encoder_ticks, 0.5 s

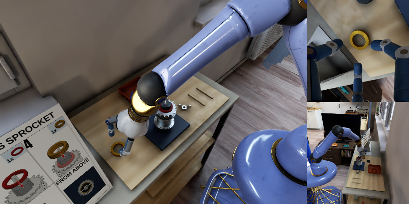R joints 11 37 47 104 -49 35 -122, 552 233 76, 32 16 -93, -94 -6 -33, 55, tips 0 -38 146, 30 17 146, -30 17 146. Torso joints 405. Camera 311 477 635, 32 -58 -75, -86 -51 2
2168,2470,2586,3237,1494,2448,658,55,0,-38,146,30,17,146,-30,17,146,405

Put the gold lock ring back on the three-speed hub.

2082,2649,2587,2964,1575,2745,523,64,0,-40,147,35,20,147,-35,20,147,405
